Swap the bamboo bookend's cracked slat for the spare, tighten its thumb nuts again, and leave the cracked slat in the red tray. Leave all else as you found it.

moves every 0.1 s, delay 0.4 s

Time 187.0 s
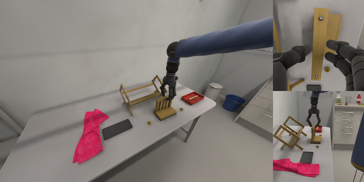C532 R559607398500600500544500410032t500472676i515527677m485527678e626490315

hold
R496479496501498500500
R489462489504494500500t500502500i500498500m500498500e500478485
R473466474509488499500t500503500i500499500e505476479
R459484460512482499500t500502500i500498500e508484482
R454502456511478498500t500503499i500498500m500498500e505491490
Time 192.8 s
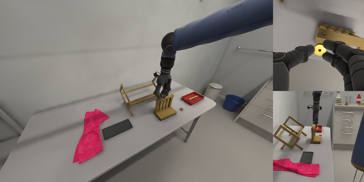C532 R545596384499600500580500560016t500480675i515518677m485520678e616470307

hold
R493503506i500498500
R488506512
R488505512
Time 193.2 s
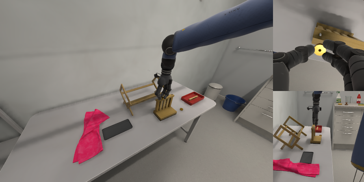C532 R546597384500600500579500561016t500480675i515518677m485520678e616471307

R491503509
R495503503
R498503500
R499503499
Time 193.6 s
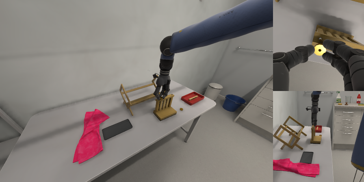C532 R544599387500600500579500561016t500480675i515519677m485520678e613472310

R499503500
hold
Rt500504499
Ri500497499m500495499
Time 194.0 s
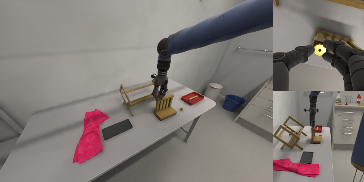C532 R542601390500600500579500561016t500480675i515518677m485520678e611474313

Rt500503499i500498499m500496499
R499500499500503500500
R498500500500521500500e503507504
R498500500500539500500t500504499
R499500500500547500500i500497499m500495498
